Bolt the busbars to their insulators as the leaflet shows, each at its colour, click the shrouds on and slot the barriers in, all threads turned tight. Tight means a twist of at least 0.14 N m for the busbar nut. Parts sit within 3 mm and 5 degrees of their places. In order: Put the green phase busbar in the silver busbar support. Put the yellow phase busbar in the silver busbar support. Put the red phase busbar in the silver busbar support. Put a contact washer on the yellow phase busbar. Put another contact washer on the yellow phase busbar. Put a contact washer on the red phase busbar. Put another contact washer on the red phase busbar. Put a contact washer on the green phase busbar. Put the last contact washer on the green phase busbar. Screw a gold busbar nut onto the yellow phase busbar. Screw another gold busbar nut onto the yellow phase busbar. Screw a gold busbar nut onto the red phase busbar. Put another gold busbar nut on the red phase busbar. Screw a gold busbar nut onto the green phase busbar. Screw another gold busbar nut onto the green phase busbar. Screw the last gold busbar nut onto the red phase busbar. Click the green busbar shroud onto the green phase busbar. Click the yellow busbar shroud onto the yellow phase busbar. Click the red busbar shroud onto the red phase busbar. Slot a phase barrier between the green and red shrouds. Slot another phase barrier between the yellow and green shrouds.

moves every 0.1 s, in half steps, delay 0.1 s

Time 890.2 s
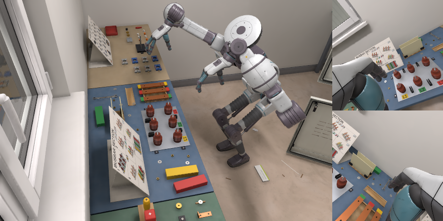C541 R495727660500600500407500462119t521486652i530630654m506630655e522723775 L564724561500600500593500537119t521514652i530370654m506370654e665739521

hold
B500501500
B501504499
B502507498
B503511497
B503515496
B504518495
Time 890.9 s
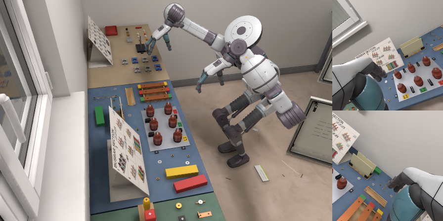C541 R495727658500600500407500463119t521486652i530630654m506630655e522723773 L564724559500600500593500536119t521514652i530370654m506370654e665739518

B505521494
B506524494
B507527493
B507530492
B508532491
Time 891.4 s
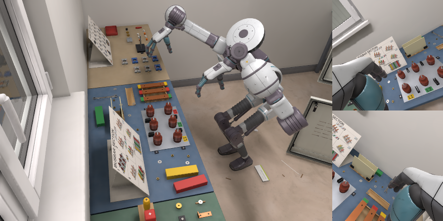C541 R496727650500600500406500465119t521486652i530630654m506630655e526723764 L563724549500600500594500534119t521514652i530370654m506370654e663739506

B508533491
B509535491
B509537490
B509538489
B509538489
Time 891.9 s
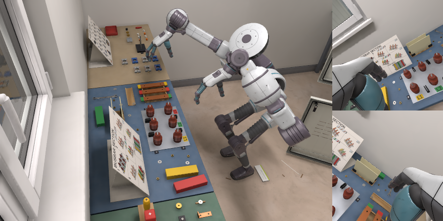C541 R497727637500600500405500468119t521486652i530630654m506630655e531723750 L560724534500600500595500531119t521514652i530370654m506370654e658739487

B510538490
B510538490
B509538490
B509538490
B509537490
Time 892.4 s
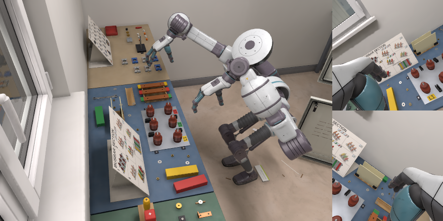C541 R498727623500600500404500472119t521486652i530630654m506630655e536723734 L556724517500600500596500527119t521514652i530370654m506370654e653739467

B509535490
B508533491
B507531492
B507528492
B506526493
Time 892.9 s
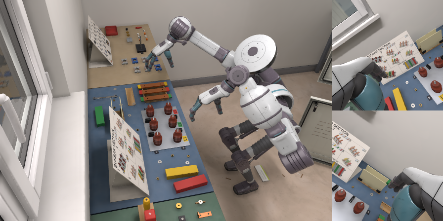C541 R498728609500600500403500476119t521486652i530630654m506630655e540723719 L552724501500600500597500523119t521514652i530370654m506370654e647739448

B506523494
B505520495
B504517495
B503513496
B502510497
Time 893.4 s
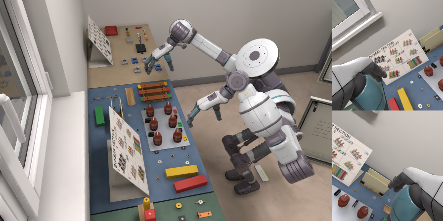C541 R497727601500600501403500478119t521486652i530630654m506630655e542723710 L550724492500600500598500521119t521514652i530370654m506370654e643739437

B501506499
hold
hold
hold
R498512508500492500500t500503501i500497501m500497500
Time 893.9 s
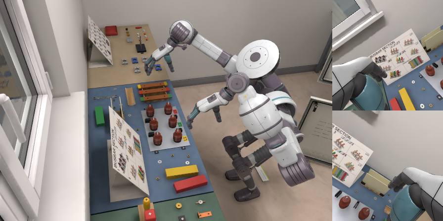C541 R497727599500600501402500478119t521486652i530630654m506630655e542723708 L549724490500600500598500521119t521514652i530370654m506370654e642739434

R497528514500484500500t500506501i500494501m500493500
R495542522500476500500t500509501i500491501m500491500
R494550529500468500500t500510500i500490500m500490500
R492556532498464499500t500510500i500491500m500490500
R492558532498462499500t500510500i500490500m500489500e518556552
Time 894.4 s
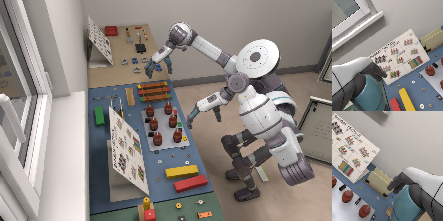C541 R497736604500600501408500461103t522496653i530619655m506620654e544731716 L549724490500600500598500521119t521514652i530370654m506370654e642739434

R494558533500462500500t500510500i500490500m500489500e522550549
R495556531500462500500t500511500i500490500m500489500e522548545
R493556530498462499500t500511500i500490500m500490500e518552539
R492556532499462497500t500511500i500490500m500490500e521544538
R492558532499462497500t500509500i500496500m500495500
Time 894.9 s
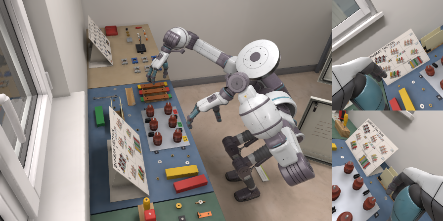C541 R495751612499600500427500431069t522513653i530603655m506603655e549746728 L549724490500600500598500521119t521514652i530370654m506370654e642739434

R493556530500462500500t500502500i500496500m500495500
R492556532500462500500t500502500i500496500
R492558532500462500500m500499500
R492558532501464498500t501512498i500491498m500496499
R493558530501464498500t500501500i500500499m500499500
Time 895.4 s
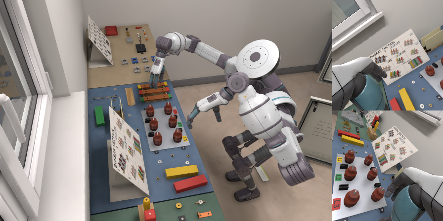C541 R493767621499600500457500410054t522520653i530594655m506595655e554757736 L549724490500600500598500521119t521514652i530370654m506370654e642739434

R493556530498462499500i500502500
R493556530498462499500e507526508
R492558532501462498500e504520505
R492558532503462499500
R493556530502462501500
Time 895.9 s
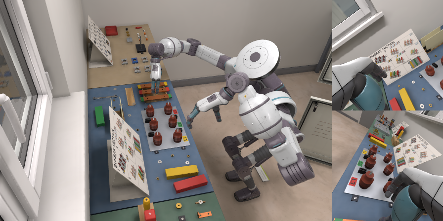C541 R491782629500600499491499400051t521522653i530594654m506594654e556765738 L549724490500600500598500521119t521514652i530370654m506370654e642739434

R494554529500466500500
R494542524501474498500
R496530516501482498500
R498516508503490499500
R500506504502496501500
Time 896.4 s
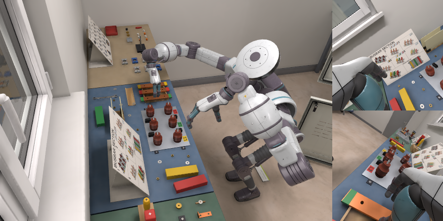C541 R489795636500600499519499402052t521522653i530594654m506594654e556771738 L549724490500600500598500521119t521514652i530370654m506370654e642739434

R500502500
hold
hold
hold
R499512497
R498524495501498498500
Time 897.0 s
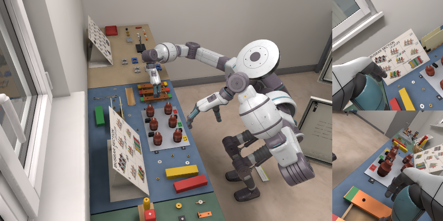C541 R489796637500600500521500402052t521522653i530594654m506594654e556771738 L549724490500600500598500521119t521514652i530370654m506370654e642739434

R497536496
R497540496500498500500e502508501
R498534499e504504505
R500522500
R500510500
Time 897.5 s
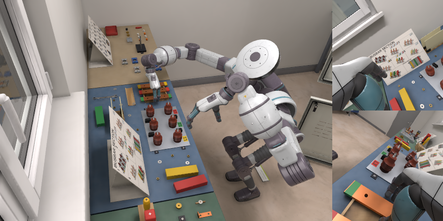C541 R489804636500600500522500403052t521522653i530594654m506594654e556774737 L549724490500600500598500521119t521514652i530370654m506370654e642739434

R500504500
hold
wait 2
Rt500504500i500497500m500497500
Rt500505500i500495500m500495500
Rt500505500m500495500
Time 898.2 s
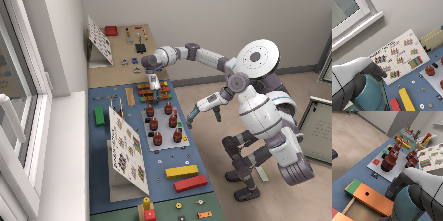C541 R489806636500600500522500403050t521523653i530593654m506593654e556774738 L549724490500600500598500521119t521514652i530370654m506370654e642739434

Rt500504500i500496500m500495500
Rt500504500i500496500m500495500
Rt500504500i500496500m500495500
Rt500499500i500496500m500499500
Rt500505499m500498499
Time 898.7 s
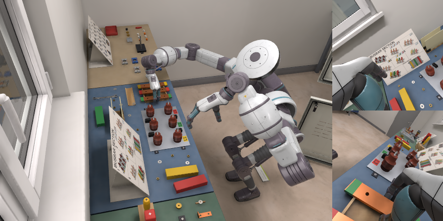C541 R489806636500600500522500403038t522528654i530586655m506586655e556774738 L549724490500600500598500521119t521514652i530370654m506370654e642739434

Rt501518496i500491498m500494498
Rt502529492i500484495m500491497
R500498500t503532490i500481494m500489496
R500494500i500481494m500488496
R500486500
R500474500
R503460490
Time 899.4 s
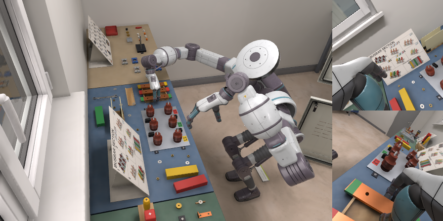C541 R489805636500600500522500403034t522530653i530585654m505585654e556774738 L549724490500600500598500521119t521514652i530370654m506370654e642739434

R507444472
R510430451
R511418438e466470465
R515418427e463466458
R517420419e457466448
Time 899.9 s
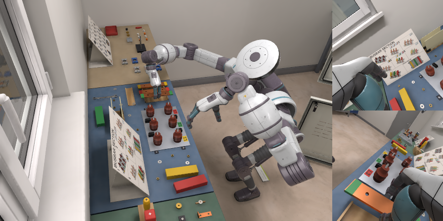C541 R490791627500600500523500403034t522531653i530585654m505585654e550770732 L549724490500600500598500521119t521514652i530370654m506370654e642739434

R519436411e457472444
R519454402e457478440
R520472396e457484435
R522488392498502499500e460488434
R523492390e462490433
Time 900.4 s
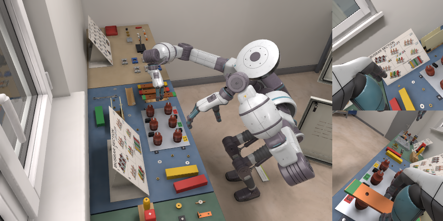C541 R495777602500600501522501403034t522531653i530585654m505585654e538763716 L549724490500600500598500521119t521514652i530370654m506370654e642739434

R523494390e464490430
R521500394e467492429
R521502398e470492428
R517510423e478500446
R509520462e491508478
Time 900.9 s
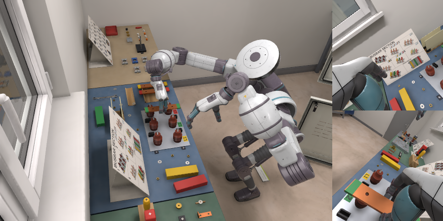C541 R501777573501600501522500402034t522531653i530585654m505585654e528760696 L549724490500600500598500521119t521514652i530370654m506370654e642739434

R501520494
R500510504
R501500503
hold
R501496498
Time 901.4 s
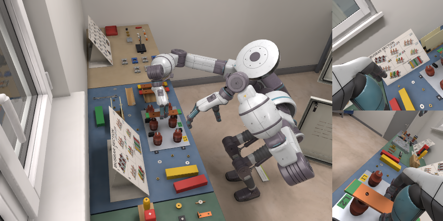C541 R502782568501600500521500402034t522531653i530585654m505585654e527762694 L549724490500600500598500521119t521514652i530370654m506370654e642739434

hold
hold
R500496500
R499500497503500499500
R500504496504500497500
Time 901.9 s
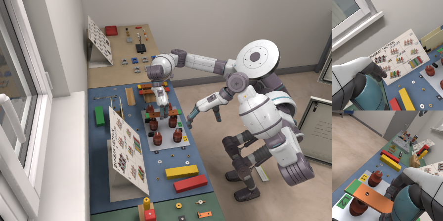C541 R502782567501600500522500402034t522531653i530585654m505585654e527762693 L549724490500600500598500521119t521514652i530370654m506370654e642739434

R500506496
R501506498
R500504500
R502504501
R502504501
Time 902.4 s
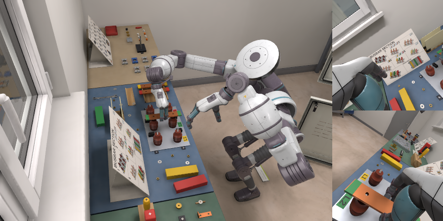C541 R502785567502600501522501402034t522531653i530585654m505585654e527763692 L549724490500600500598500521119t521514652i530370654m506370654e642739434

R500506500
R500504500
R502504501
R502504501
R502506501
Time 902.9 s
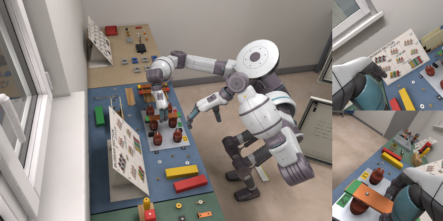C541 R502787567502600501522501402034t522531653i530585654m505585654e527765693 L549724490500600500598500521119t521514652i530370654m506370654e642739434

R500506500
R500504500
R502500501
R502500501
hold
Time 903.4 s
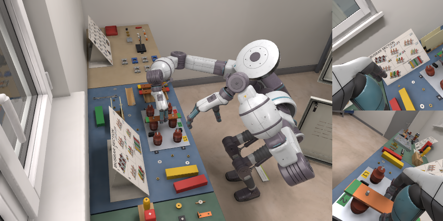C541 R502789567502600501522501402034t522531653i530585654m505585654e527766693 L549724490500600500598500521119t521514652i530370654m506370654e642739434

hold
R500496500
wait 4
Ri499480494m501488496
hold
hold
R500500500t502522494i499486496m500492497 Lt500498501i500502501m500502500
Rt500506499i500496499m500498499 Lt500495501i500505501m500506500
Rt500499500i501500500m500501500 Lt500492501i500508501m500509500
Ri501501500 Lt500491501i500509500m500510500
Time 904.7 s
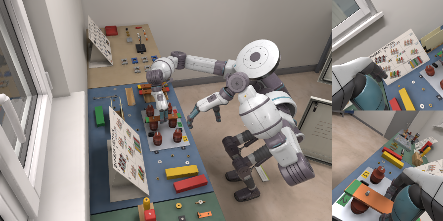C541 R502789567502600501522501402036t521529653i530585654m506586654e527766693 L549724490500600500598500521115t522510653i530375655m506374654e642739434

Ri500501500m500501500 Lt500490500i500509500m500510500
Rt500500499m500501500 Lt500490500i500510500m500510500
Rt500497500i500503500m500503500 Lt500489500i500510500m500510500
Rt500493500i500508500m500507500 Lt500489500i500510500m500511500
Rt500493500 Lt500489500i500510500m500511500
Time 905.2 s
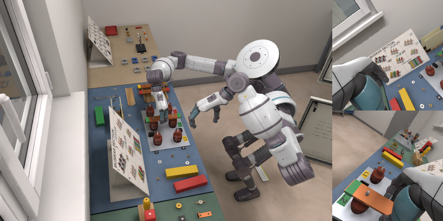C541 R502789567502600501522501402042t521526653i530589654m506589654e527766693 L549724490500600500598500521082t522493653i530391655m506391654e642739434

Rt500496500i500504500 Lt500490500i500511500m500511500
Lt500491500i500510500m500505500
Lt500498500i500504500m500505500
Rt500501500 Lt500498500i500503500m500504500
Lt500502500i500501500m499500500
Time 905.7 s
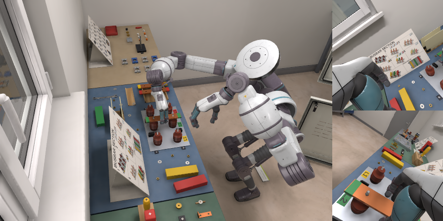C541 R502789567502600501522501402053t521521653i530594655m506594654e527766693 L549724490500600500598500521057t522481653i530405655m506403655e642739434

Lt500493499i500506499m500502499
Lt500499500i500501500m500501500
R500498500 L498502504t500497500i500501500
R500494500 L493508519500504500500t499500500i500497500
R500486500 L484516539500508500500i500498500
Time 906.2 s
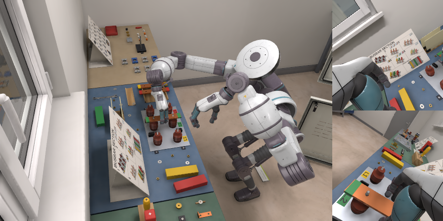C541 R502789567502600501522501402052t521522653i530594655m506594654e527766693 L549724491500600500598500520052t522478653i530408655m506405654e642739434

R500472500 L476524564500514500500
R499462506 L469532583500518500500
R501464530500506500500 L464536592500522500500e452490514
R502470557500514500500 L463538593500524500500
R504468583500520500500e532484577 L464536596502524501500
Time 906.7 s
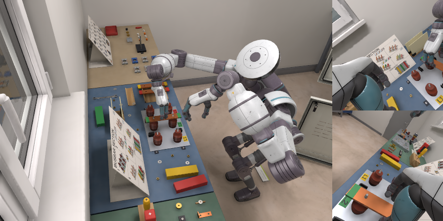C541 R502781571502600502518501402052t521522653i530594655m506594654e528763694 L541732510500600499600500504052t521478653i530406655m506405654e632738436

R503464598500526500500e543482592 L463536598502524501500
R502462605500528500500e552482599 L462536595500524500500
R502462605500528500500e554482591 L463536593500524500500
R503462603500528500500e558486588 L465538594502524501500
R503462603500526500500e558488579 L465540594502522501500
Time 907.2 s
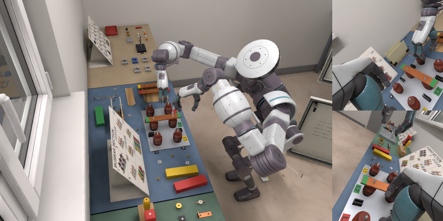C541 R503771598501600501494501400052t521522653i530594655m506594654e540758718 L532742537500600499598499482052t521478653i530406655m506405654e615737443

R503460603500526500500e562490577 L463538593502522501500
R503462603500528500500e563490571 L463536593502524501500
R503462603500528500500e566488568 L465536594502524501500
R503462603500528500500e565486561 L465538594500524500500
R503462603503528499500 L463538593500524500500
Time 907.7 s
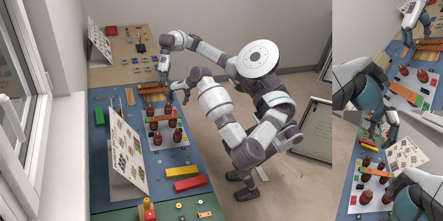C541 R504761626501600500468500405052t521522653i530594655m506594654e557755739 L522752562500600500592500461052t521478653i530406655m506405654e595738453

R505464604503526499500 L463540593502522501500e431514555
R503462603500526500500 L463538593502522501500e436512555
R503460603500528500500 L465538594502524501500e437518557
R505460604500528500500 L465538594501524503500e436522564
R503462603502528501500 L463536593501524503500e440522564
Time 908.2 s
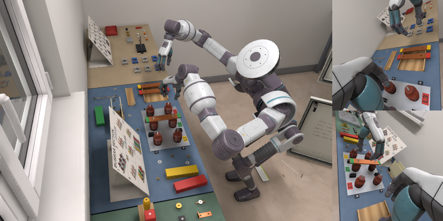C541 R505750654501600499445500417052t521522653i530594655m506594654e575754753 L513763588501600500581499441052t521478653i530406655m506405654e576742469

R502464605502528501500 L463538593502524501500e444522566
R503462603502528501500 L463536593502522501500e445520571
R504464601502526501500 L465540594500522500500e446526574
R503464594500524500500 L465538594500524500500e451522578
R501472572500518500500 L463538593502524501500e455524578
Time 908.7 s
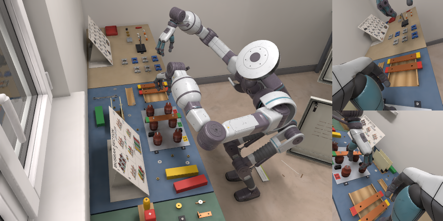C541 R506740682500600499425500434052t521522653i530594655m506594654e589755761 L503773614501600499566499425052t521478653i530406655m506405654e560748489

R502480548502512501500 L463536593501524503500e459526580
R502494523 L464540592502522501500e460528587
L463538593502522501500e464526587
R498502499 L463540593501524503500e468528594
L465540594501524503500e472528594
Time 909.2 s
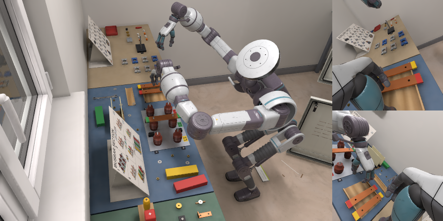C541 R506737691500600500420500440052t521522653i530594655m506594654e594755763 L493783640501600500547499412052t521478653i530406655m506405654e549754512

L465534594502522501500e477524596
L466538593500522500500e482520601
L464534592501522503500e489490600
L468534585501520503500e495470592
L476524564501514503500e499466572
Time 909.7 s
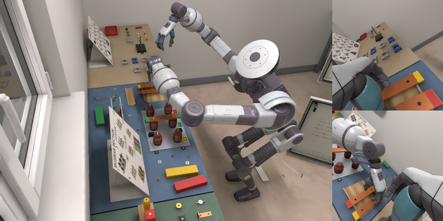C541 R506737691500600500420500439052t521522653i530594655m506594654e593755763 L484793666501600500527499404052t521478653i530406655m506405654e543758540

L483516541502508501500e502472548
L488506519502504501500
L495500506
hold
hold
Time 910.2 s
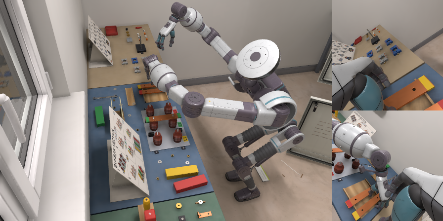C541 R506737691500600500420500439052t521522653i530594655m506594654e594754763 L481797674500600500521500402052t521478653i530406655m506405654e543753553

L500502500
L502512501
L504526500
L504538500
L504544502
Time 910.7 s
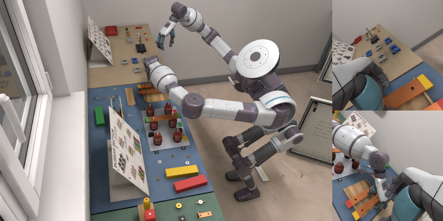C541 R506737691500600500420500439052t521522653i530594655m506594654e594755763 L481800674500600500521500402052t521478653i530406655m506405654e543754553

L504536502
L502522501e500506496
L500510500
hold
hold
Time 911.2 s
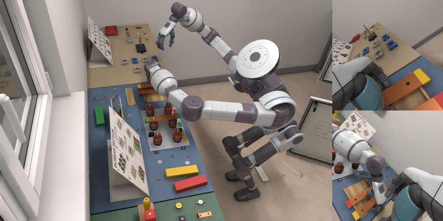C541 R506737691500600500420500439052t521522653i530594655m506594654e594755763 L482807674500600500521500402052t521478653i530406655m506405654e543758552

hold
Lt500497500i500504500m500503500
Lt500495500i500505500m500505500
Li500505500m500505500
Lt500496500i500505500m500505500
Lt500497500i500505500m500505500
Lt500501500i500505500m500505500
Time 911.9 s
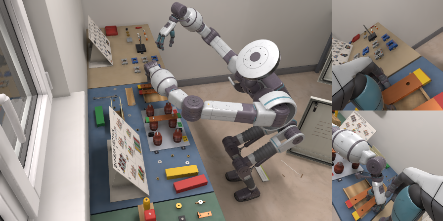C541 R506737691500600500420500439052t521522653i530594655m506594654e594755763 L482807674500600500521500402042t521473653i530412655m506411654e543758552

Li500505500m500505500
Lt500495499i500503499m500501499
Lt502482497i500510497m500504498
Lt503471493i500517495m500508497
L500498500t503469491i500519494m500510497
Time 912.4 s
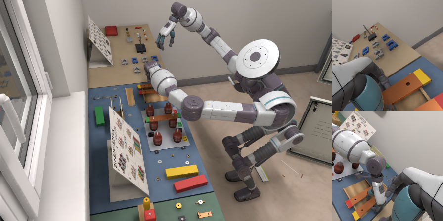C541 R506737691500600500420500439052t521522653i530594655m506594654e594755763 L482807674500600500521500402036t521472653i530416654m506415654e543758552

L500494500t503469491i500521494m500511497
L500486500
L500476500m501511496
L504464488
L508458466
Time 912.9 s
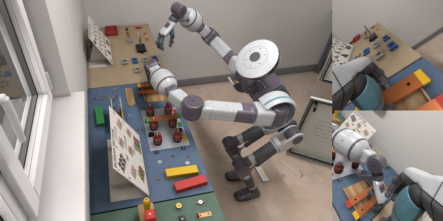C541 R506737691500600500420500439052t521522653i530594655m506594654e594755763 L482805674500600500521500402034t521471653i531417655m506416654e543757552

L512446441e504470439
L515436422e509462421
L518430413e513464414
L520430409500500500500e515468413
L520432409e519470415
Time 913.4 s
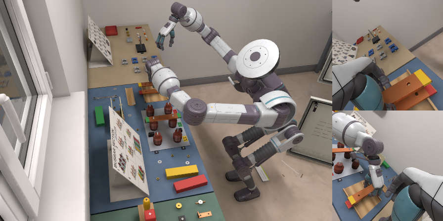C541 R506737691500600500420500439052t521522653i530594655m506594654e594754763 L485790656499600500522500402034t521471653i531417655m506416654e544750535

L518432408e521472421
L517440405e522482422
L520450400e527488417
L520464396e531492414
Re502496501 L522474392e537494411
